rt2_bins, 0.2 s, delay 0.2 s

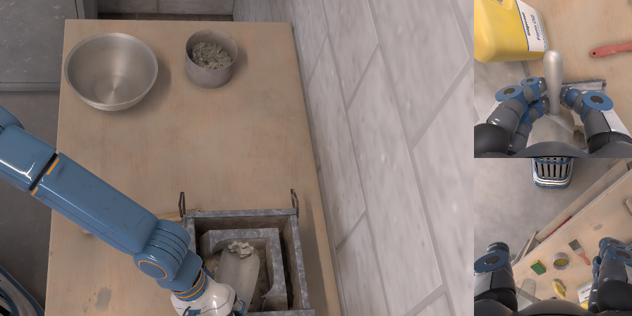R 448 25 1196, 0 0 -100, 0 100 0, 115, tips 0 -72 116, 15 70 117, -15 70 117. L 743 334 1092, 54 11 -83, -72 -45 -53, 11, tips 0 19 115, 15 -15 117, -15 -14 116. Camera 851 60 2134, -25 45 -86, 76 64 12

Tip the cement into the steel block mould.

0 128 128 128 128 128 128 0 128 128 128 128 128 128 128 128 128 130 137 147 88 113 138 255 128 128 128 128 128 128 128 128 128
